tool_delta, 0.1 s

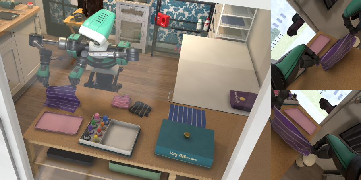R -540 1080 1481, -2 100 -9, -1 -9 -100, 0, tips 17 43 125, 25 49 125, 8 51 126, -10 43 56, -22 42 51. L -341 1043 1437, -2 100 -7, 44 7 90, 0, tips 13 -45 125, 25 -48 125, 4 -49 126, -10 -43 56, -22 -42 51. Base. Camera 1993, 4 59 81, 100 -7 0

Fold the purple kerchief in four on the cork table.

R501497501t500522491i496491496m497488494r500500500l500500500 L501503501t504478491i495509496m501512493r500500500l500500500 B500500500
